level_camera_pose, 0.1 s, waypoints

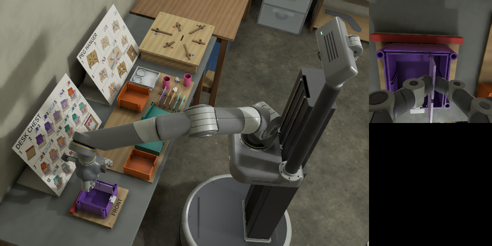R -216 1482 898, 3 100 9, 29 -9 95, 0, tips 0 -7 173, 30 94 176, 0 12 176, -30 95 176. Base. Camera 1608, 7 77 63, 100 -9 0
R446870475503600509529491595000t500500500i500500500m500500500r500500500 B500500500

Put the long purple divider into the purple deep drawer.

R446872475503599510529489595000t500528483m500453467
